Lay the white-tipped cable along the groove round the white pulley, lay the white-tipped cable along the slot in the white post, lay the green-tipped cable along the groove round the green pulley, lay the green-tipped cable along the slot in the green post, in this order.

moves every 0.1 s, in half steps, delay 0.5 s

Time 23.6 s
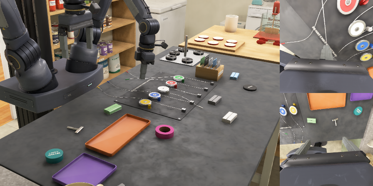C525 R450583510500600500447500415110e377523539 L506638587489599496534500406000e474528637

L548496456500464494500
L549498461500464494500
L552498463500464494500
L556498469500464494500
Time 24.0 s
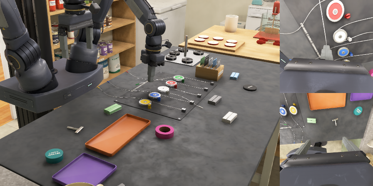C525 R450583510500600500447500415110e377523539 L515637576495600495558499419000e475532627

L557498473498464496500
L555498479497464497500
L558498484496464499500
L560496488496464499500
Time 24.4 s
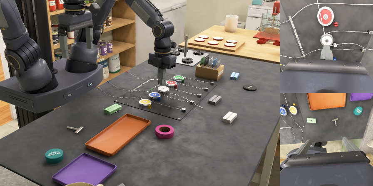C525 R450583510500600500447500415110e377523539 L527637568500600496578497438000e477537617

L559496492494464498500
L558494500494464498500
L557492504494464498500
L556492508494462498500
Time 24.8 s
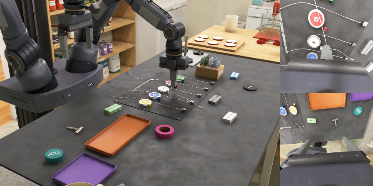C525 R450583510500600500447500415110e377523538 L540637565503600498592496461000e481544610

L555488513494462498500
L550480519494464498500
L546474523494466498500
L539472525496468499500
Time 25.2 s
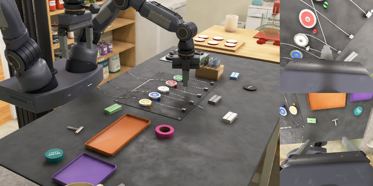C525 R450583510500600500447500415110e377523538 L552637566504600498599495488000e487552608

L536474528496470499500
L535482527495472496500
L536488528495474496500
L540498537497480497500
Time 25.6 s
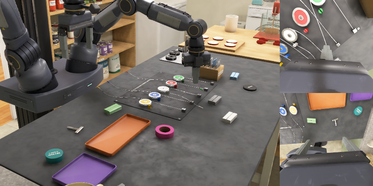C525 R450583510500600500447500415110e377523538 L563635571505600498599496515000e492557608

L543506542498484496500
L538522535
L531534519497498495500
L518538491
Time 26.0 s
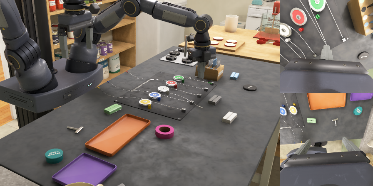C525 R450583510500600500447500415110e377523538 L570632578505600498593496537000e496559611

L503536471
L495526459
L491518458
L495508472
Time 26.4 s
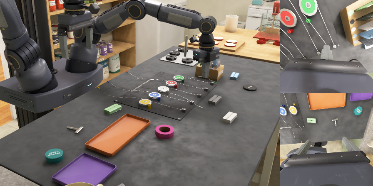C525 R450583510500600500447500415110e377523538 L576636586505600498588497547000e501563615

hold
L503496497
L497496500
L496496499
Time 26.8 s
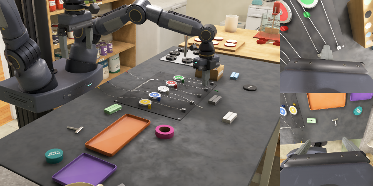C525 R450583510500600500447500415110e377523538 L575644581505600498588497547000e502567612

hold
hold
hold
L500498500498500499518
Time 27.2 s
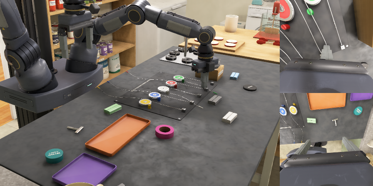C525 R450583510500600500447500415110e377523538 L574645580505600498588496547000e501568611

hold
hold
hold
hold
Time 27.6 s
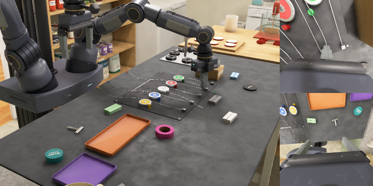C525 R450583510500600500447500415110e377523538 L574644580506600498588496547000e500566611

hold
L499494502
L499474504
L499450507
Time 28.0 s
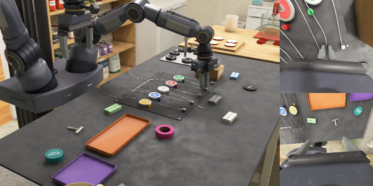C525 R450583510500600500447500415110e377523539 L574644579506600497588496547017e500565611

L498426514
L496412523
L496412536
L495418546
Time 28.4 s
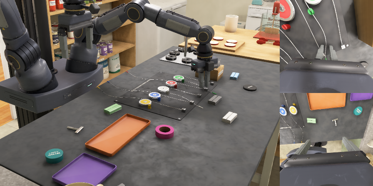C525 R450583510500600500447500415110e377523539 L574644579506600497588496547018e500565611

L497430550
L496448544
L496474526
L498492509
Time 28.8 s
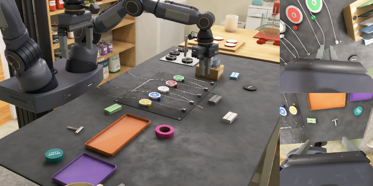C525 R450583510500600500447500415110e377523539 L574628583507600497588495547018e498559614

L499498502
hold
hold
hold
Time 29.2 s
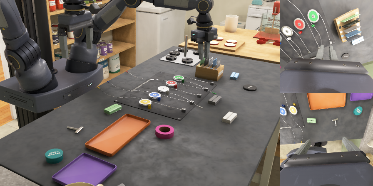C525 R450583510500600500447500415110e377523539 L573615592507600497588496547018e495551620

hold
hold
hold
hold
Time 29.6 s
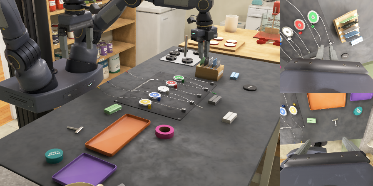C525 R450583510500600500447500415110e377523539 L573614593507600497588496547018e495551621

hold
hold
hold
hold
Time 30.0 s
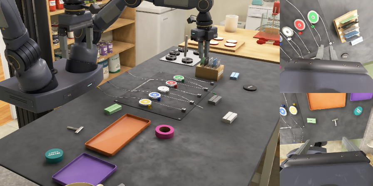C525 R450583510500600500447500415110e377523539 L573614592507600497588496547018e495551621

hold
hold
hold
hold
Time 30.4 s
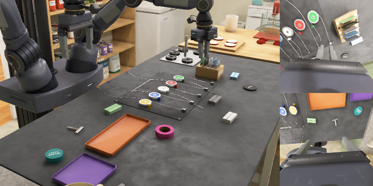C525 R450583510500600500447500415110e377523539 L573614592507600497588496547018e495551621

done
